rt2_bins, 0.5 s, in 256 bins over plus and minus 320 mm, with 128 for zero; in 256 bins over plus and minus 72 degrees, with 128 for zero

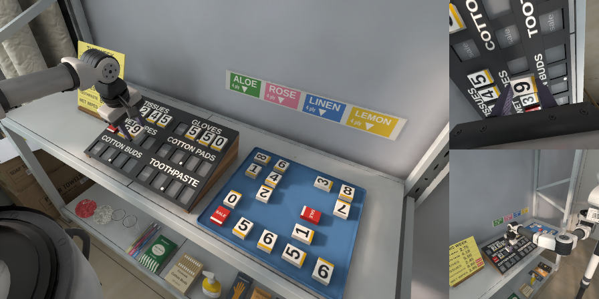R 677 381 111, 25 5 -97, -97 8 -24, 45. Base. Camera 277 -149 567, 66 36 -66, 50 -87 2

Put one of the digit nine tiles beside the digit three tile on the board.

0 130 134 122 127 127 133 165 128 128 128
